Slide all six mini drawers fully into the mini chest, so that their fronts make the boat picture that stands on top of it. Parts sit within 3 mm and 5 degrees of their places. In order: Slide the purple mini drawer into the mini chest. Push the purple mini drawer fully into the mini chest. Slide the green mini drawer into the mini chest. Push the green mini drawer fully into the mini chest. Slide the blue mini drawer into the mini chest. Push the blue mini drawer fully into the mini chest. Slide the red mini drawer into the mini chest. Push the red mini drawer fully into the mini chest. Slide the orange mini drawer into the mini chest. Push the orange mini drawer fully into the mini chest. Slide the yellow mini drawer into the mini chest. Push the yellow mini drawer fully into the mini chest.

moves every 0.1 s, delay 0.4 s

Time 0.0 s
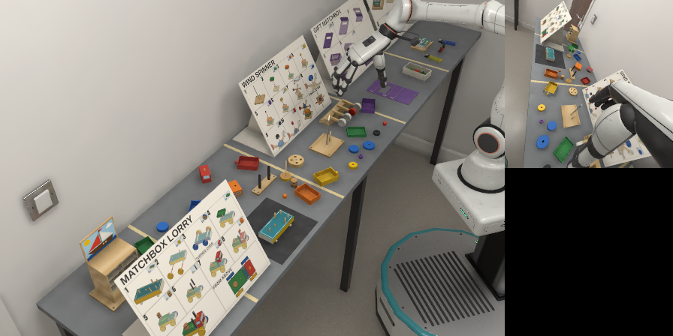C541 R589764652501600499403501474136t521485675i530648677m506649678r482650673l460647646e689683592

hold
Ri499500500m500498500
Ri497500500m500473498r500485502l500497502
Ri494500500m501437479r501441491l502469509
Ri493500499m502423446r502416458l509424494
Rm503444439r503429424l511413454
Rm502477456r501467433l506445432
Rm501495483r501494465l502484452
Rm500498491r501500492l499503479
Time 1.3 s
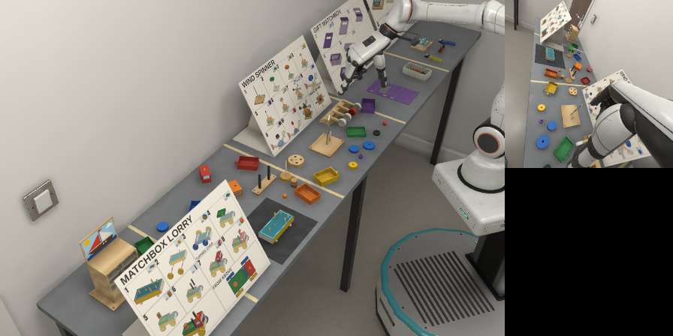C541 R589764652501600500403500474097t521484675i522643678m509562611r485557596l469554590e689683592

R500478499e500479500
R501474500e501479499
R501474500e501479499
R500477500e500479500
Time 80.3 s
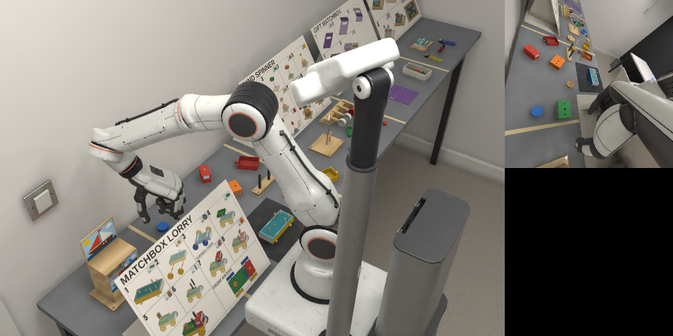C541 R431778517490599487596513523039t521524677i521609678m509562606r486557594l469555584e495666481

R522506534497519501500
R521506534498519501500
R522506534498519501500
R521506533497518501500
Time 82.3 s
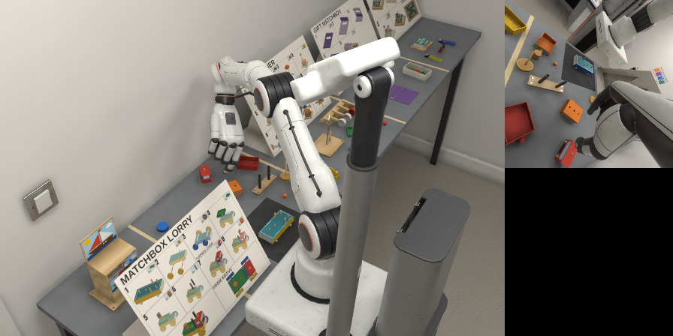C541 R468795595466594498532509406039t521524677i521609678m509562606r486557594l469555584e511692535

R510505524500513502500
R509504519500511502500
R508503515500509502500
R506502512500507501500
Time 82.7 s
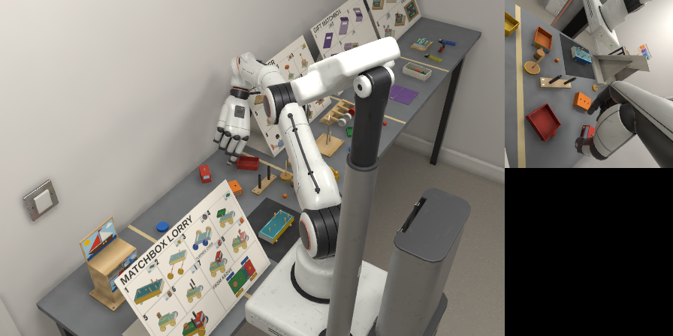C541 R473799610464593503506505400039t521524677i521609678m509562606r486557594l469555584e516705544

R504501509501506501500
R503500506501504501500
hold
R500499500
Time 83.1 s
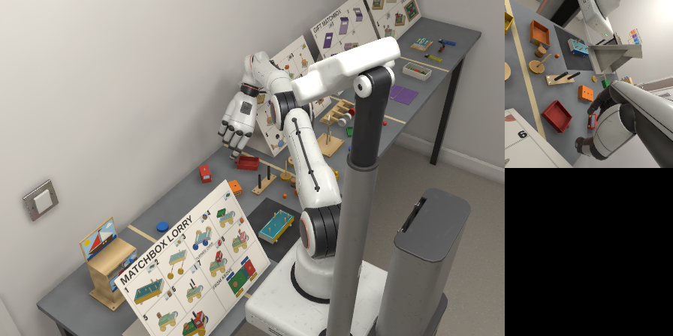C541 R477801619463593506490503401039t521524677i521609678m509562606r486557594l469555584e521714549

hold
hold
hold
hold
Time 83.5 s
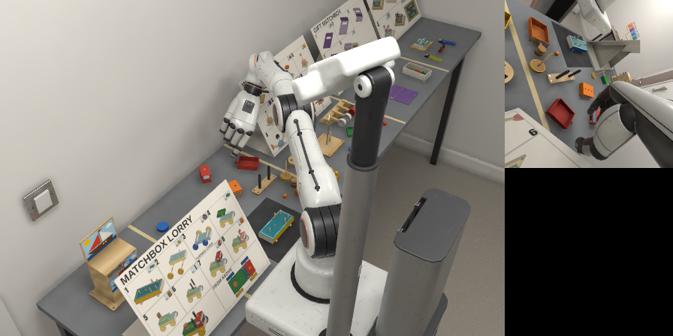C541 R478802621463593508485503401039t521524677i521609678m509562606r486557594l469555584e522717551

hold
R499498497
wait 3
R505504496
R509511493500501500500
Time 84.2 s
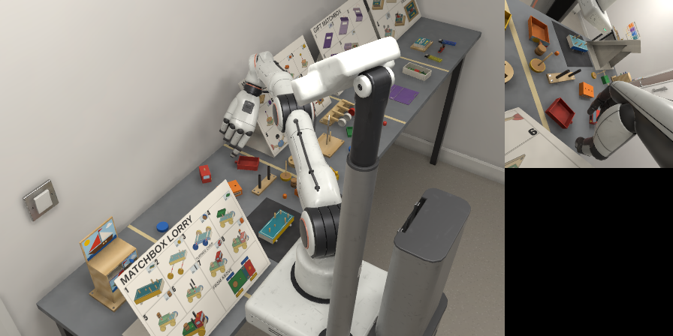C541 R478802621463593509485503401039t521524677i521609678m509562606r486557594l469555584e522716550

R512517491
R512520492
R508520494
R503517497t500502500i500497500
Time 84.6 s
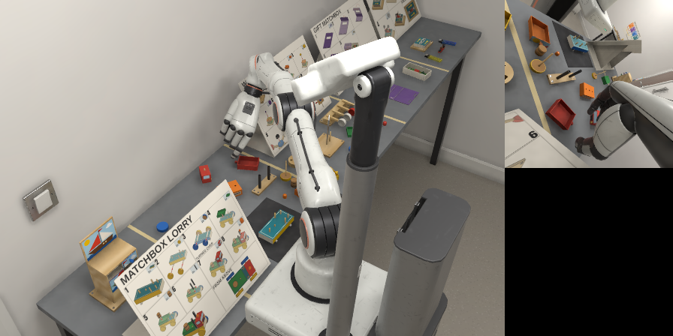C541 R479803620463593509485503401039t521524677i521609678m509562606r486557594l469555584e523715550

R500513498t500504500m500500499r500500499
R500510498t500502500i500498500m499500500r500501500
R500505498r500501500
Rr500500501
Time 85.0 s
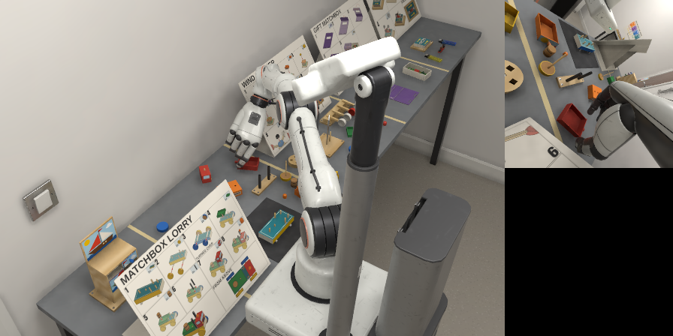C541 R483812618463592509484503401039t521525677i521609678m509562606r486557594l469555584e525714550

Rr500499500
Rt500503500i500497500
Rt500505500i500495500
Rt500505500
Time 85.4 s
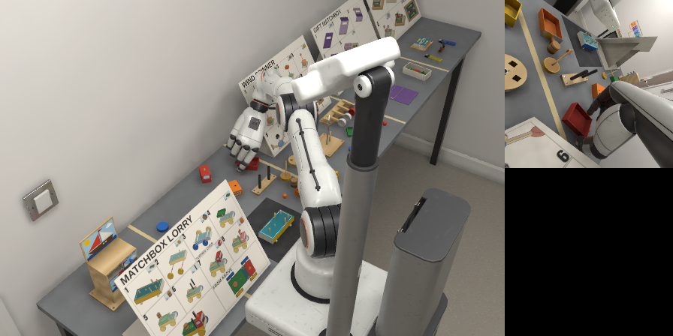C541 R483816618463593509484503401035t521527677i522606678m508562605r486557594l469555584e524716551

Rt500505500i500495500
Rt500502500i500498500
Rt500505499i500494499m500500497r500501497l501501498
Rt500506499i500493499m501500495r500500496l501501496
Rt500507499i500492499r500500496
Rm500500495r500500496l501501496
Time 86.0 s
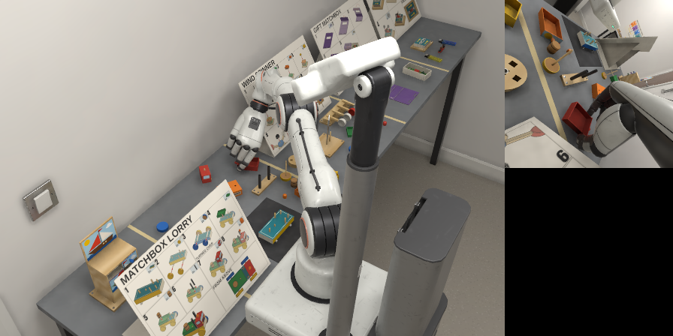C541 R483816618463593509484503401028t522532677i522602678m508561605r486557594l469555584e524716551

Rm500500496r500500496l501501497
Rt501507499m500500496r500501496l501501497
R500497499m500500496r500501496l500501497
R498489496501498499500m500500496r500501496l500501497
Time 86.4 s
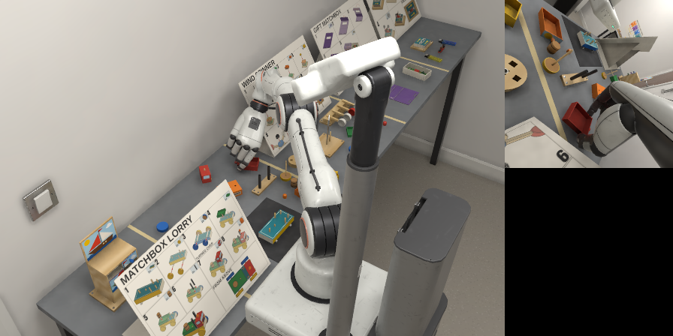C541 R483816618463593509484503401026t521533677i521600678m509562600r486557590l470556580e524716551

R494479492501495499500t500507499m500500496r500501496l500501497
R490469484502491499500
R487465477502488499500m500502498r499502498l500501498
R484470472502485499500
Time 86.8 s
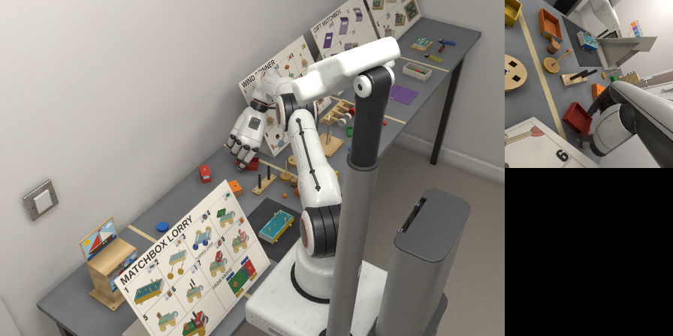C541 R483815618463593509485503401026t522533677i521600678m509562595r486558585l470558576e524716551

R483478469502482499500t500505499i501494499l500500501
R483486467502481498500i501495499m500500501r500501500
R484489467501481498500r500500501
R484491466501480499500m500499502r500500501l501499501
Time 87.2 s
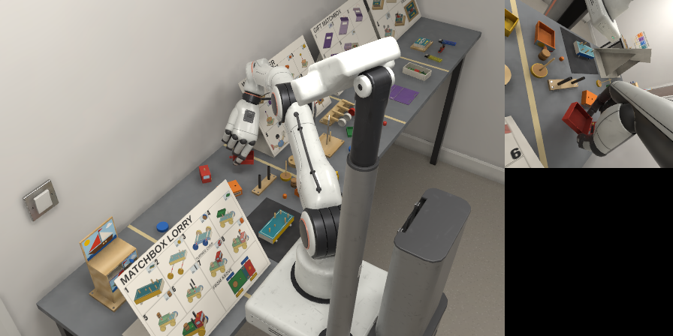C541 R478803610463592507499507400026t521534677i521600678m509563591r486559581l469559573e521705546

R485492467501480499500t500506499i500494499m500500501
R486493467501481499500t500507499m500500499r500501499l501500499
R486494467501481499500i501493499
R486494467501481499500r500501498l500501499
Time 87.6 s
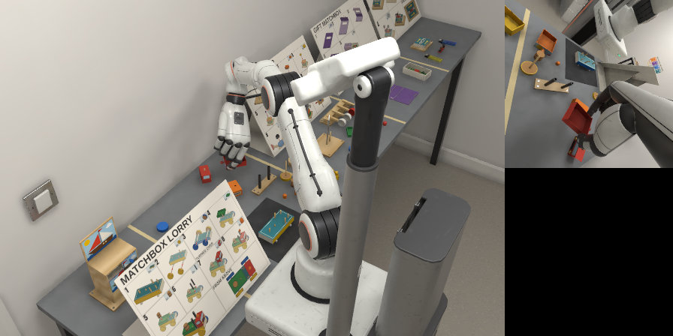C541 R471797596463593501527512404027t521533677i522600678m509563592r486560582l469559574e515693537

R486494467501481498500m500500499
R486494468501481499500
R486494468501481499500
R487495468501481499500
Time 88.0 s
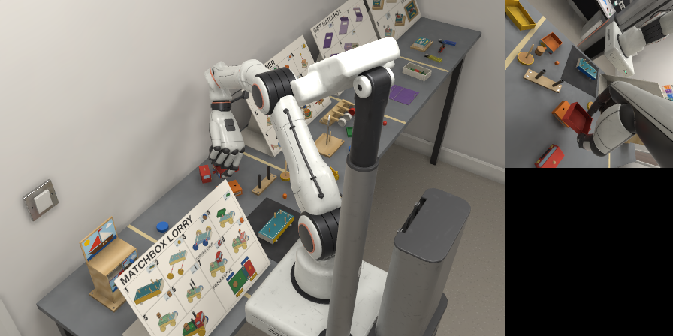C541 R466794582464593493553515417026t521534677i521600678m509563591r486560582l470559574e510685529

R486496468501481499500
R485496469501481499500
R485497468501481499500
R487499469500482498500
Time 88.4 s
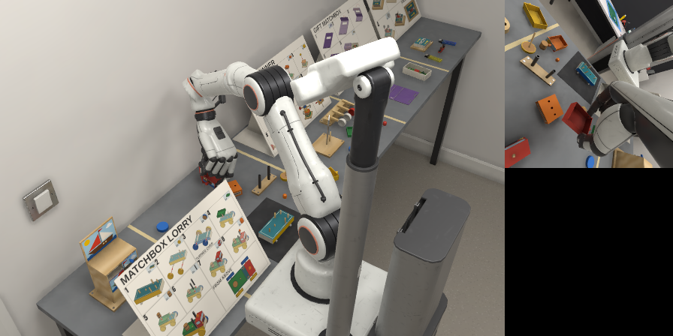C541 R460792567468594486575516436026t521534677i522600678m509563591r486561581l469559574e505678519

R487501469500482498500
R488502468500482499500
R489503468500482499500
R489503467500481499500
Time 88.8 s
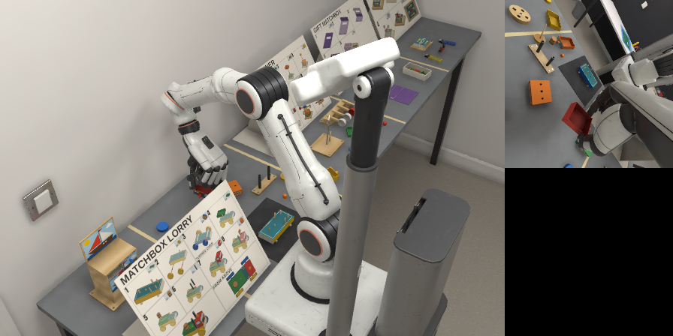C541 R454791553474594479591516461026t521534677i522600678m509563591r486561581l469559574e501674510

R489503468500481498500
R489503469500482498500
R489504469500482499500
R489504468500481499500
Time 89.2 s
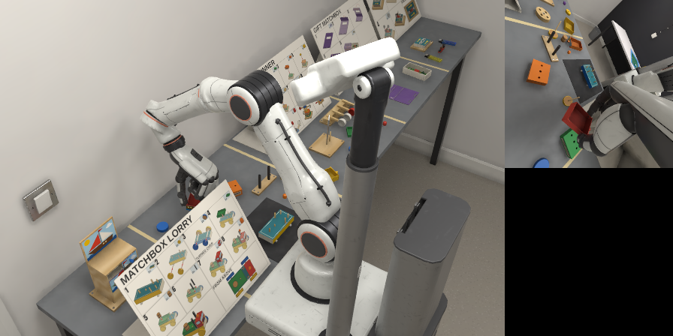C541 R450792539483595473598514488026t521534677i522600678m509563591r486561581l469559574e498671502

R488503469500481499500
R488504469499482499500
R488504469499482500500
R488504470500482500500
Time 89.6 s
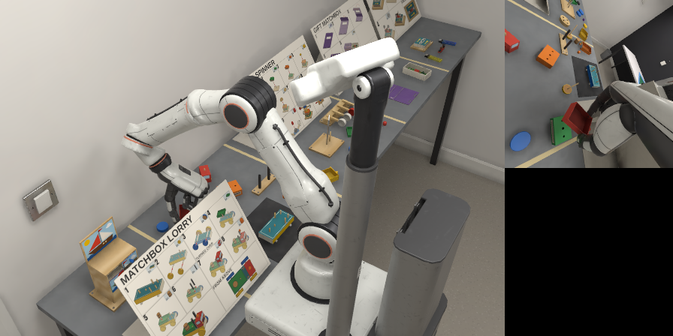C541 R446794525493595470598512516026t521534677i522600678m509563591r486561581l469559574e494670494

R488504469500482500500
R486504467501481500500
R486504467501482500500
R486504466501483500500
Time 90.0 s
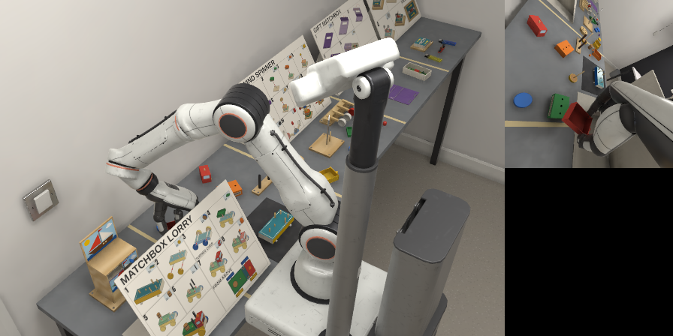C541 R441796511503595469590511543026t521534677i522600678m509563591r486561581l469559574e491670485

R486505467501484500500
R485505469502487500500t501506499i500494499
R485504472502489501500
R486504477502491501500
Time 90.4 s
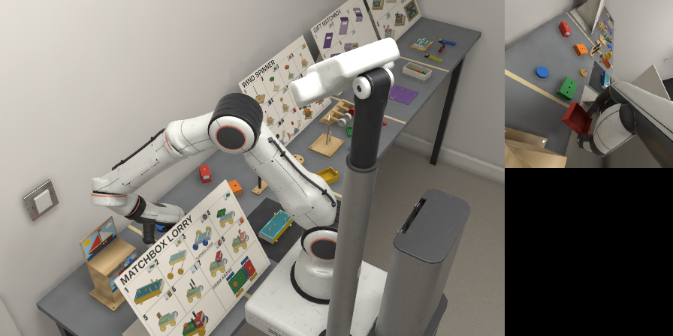C541 R435798497513595473574509567026t521534677i522600678m509563591r486561581l469559574e488670477

R489505481502492501500
R491505487502494501500
R494504490502496501500
R497502495502498501500m500500501
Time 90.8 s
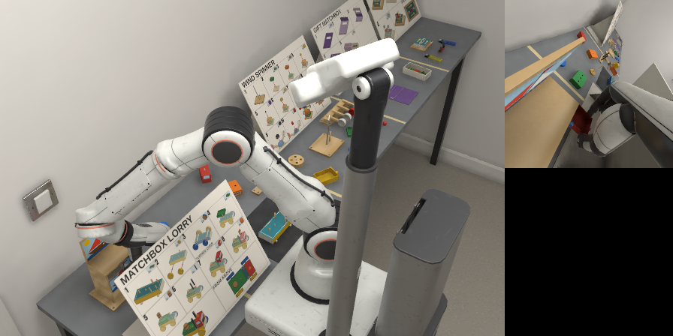C541 R429801484518596480559506581026t521534677i521600678m509563591r486561581l469559574e484672468

R499500498r500500501
Rl501499501
R501500500
hold
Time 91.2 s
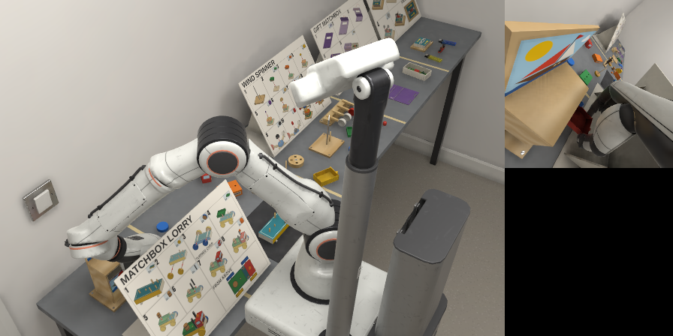C541 R425803478519597485552503585026t521534677i521600678m509563591r486561581l469559574e481674463

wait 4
R502499501500499500500
R503499502
hold
hold
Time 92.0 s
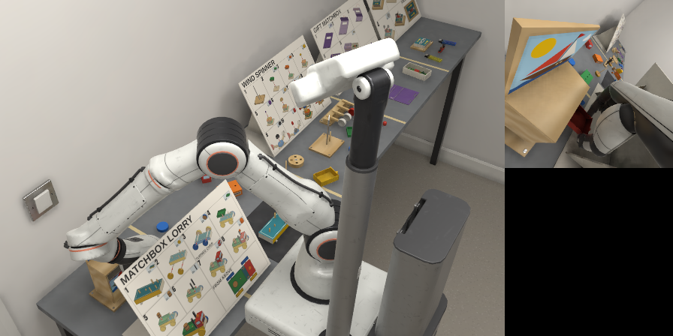C541 R425804478518597486552503585026t521534677i521600678m509563592r486560582l469558574e481675463

R501499500
hold
R499500501502500503500
R497500502503500505500
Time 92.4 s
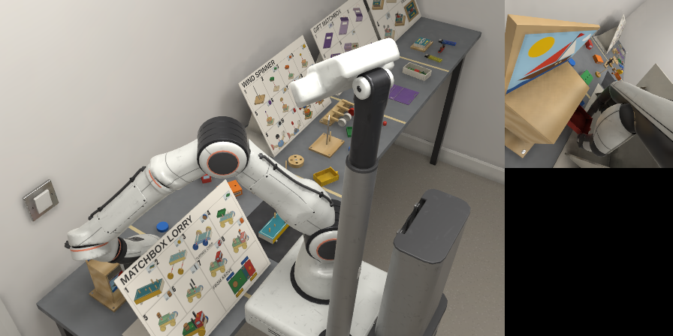C541 R425804479519597486551503586026t521534677i521600678m509563592r486560582l469558574e481674463

R496500503502500504500
R497500504
R498501504
R500502504
R499500504500501500500
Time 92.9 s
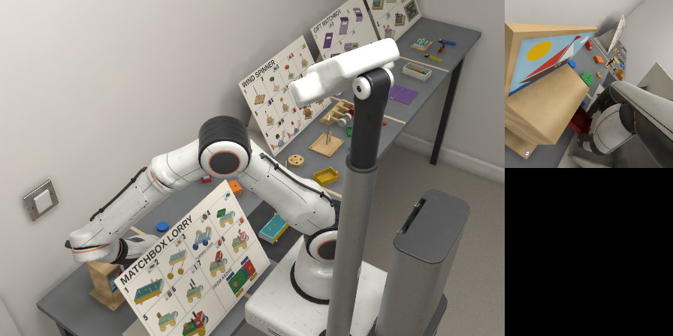C541 R424804479514598488551503586026t521534677i521600678m509563592r486560582l469558574e482674463

R498495503500503500500
R495492502500505500500
R494492502501506501500
R495495501501504501500
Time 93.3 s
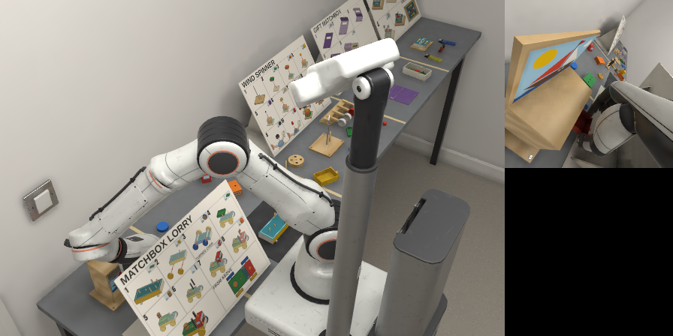C541 R423805481514598488551503586026t521534677i521600678m509563592r486560582l469558574e481674463

hold
R501499500
Rt499505499i501494499
Rt500504499i501495499
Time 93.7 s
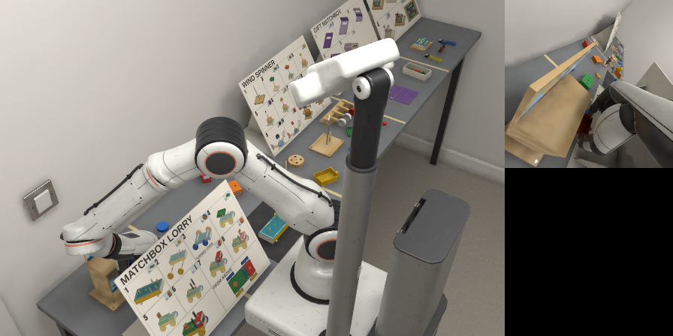C541 R420802482512599488557503582026t521534677i521600678m509563592r486560582l469558574e480675464

R498498502502501503500t500502500i500498500
R495497503504503506500t501500500i500501500
R495497503506502508500t501499500i500502500
R496498504508501510500t500498500i500502500
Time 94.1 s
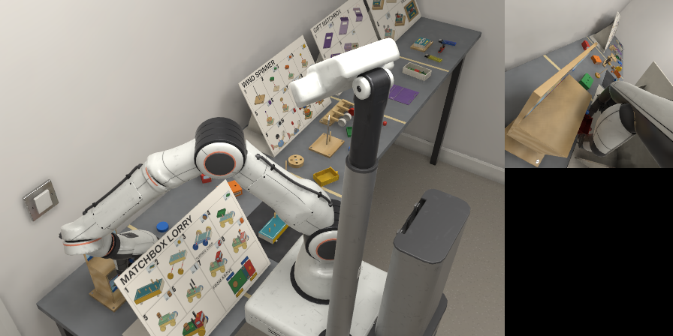C541 R420802482512599488557503582026t521533677i521600678m509563592r486560582l469558574e480676464

R499499503508501510500t500497500i500502500
R501499501507500509500t500495500i500505500m500500501r500499501l500500501
R504500497502499500500t500493500i500506500m500499507r500498506l501498504
R508500494496498491500m500500509r500498506l501496505
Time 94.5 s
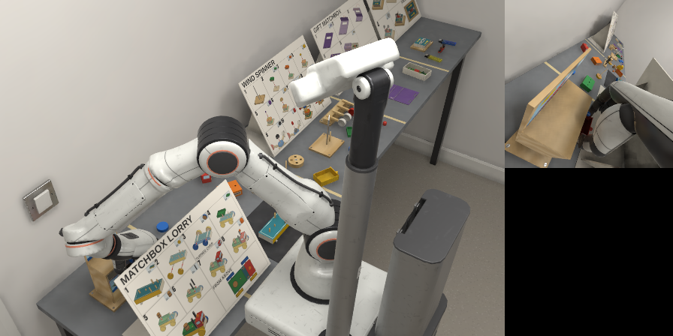C541 R417802483503600495559503581029t522532677i521602678m509563592r486560582l469558574e481674463

R510501490493498488500t500497500m500500509r500500505l501497505
R512502485492499489500m500500507r499501504l501498504
R506501481490501494500r500500503
R498500481487502501500r500500503l500500502
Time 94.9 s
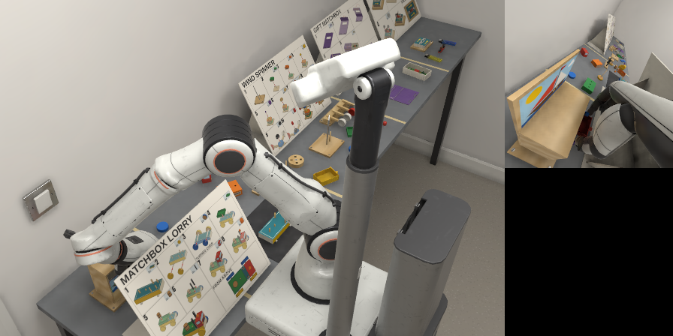C541 R417802483497600500559501581037t521526677i521607678m509562596r486559586l470557577e484672461

R494497487487502506500m500500501r500499502l500501502
R493495494489502508500r500499502
R491495500498501508500r500499502
R489498505507500508500l500501501
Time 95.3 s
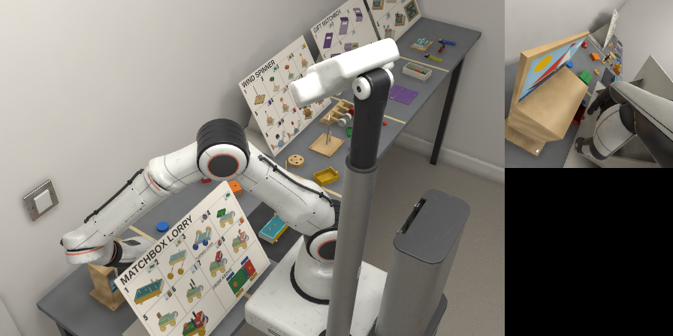C541 R420803475510599488558504581039t521524677i521608678m509562604r486559591l470554582e481675461

R489499506509500507500
R490498508507500507500
R492498508506500508500
R494498506506500508500
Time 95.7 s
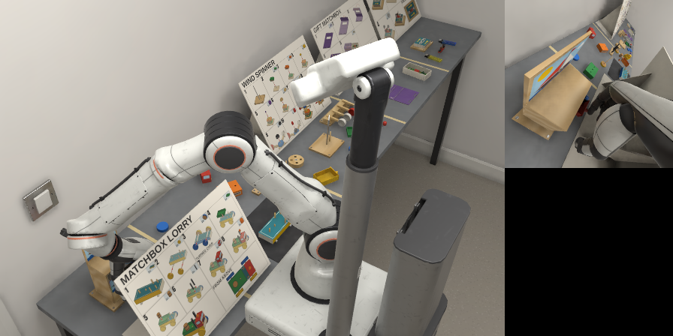C541 R416801473499598479559518579039t521524677i521609678m509562605r486558593l470555584e485672464

R496498503505500506500
R498498502503500505500
R500499502502500503500
R501499501
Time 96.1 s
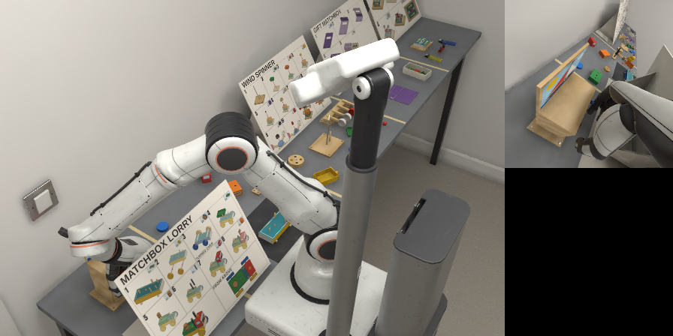C541 R411801476488599489557516581039t521524677i521609678m509562605r486558594l470556585e486671462

hold
hold
R504498500498498498500i501500500
R508498499496496496500
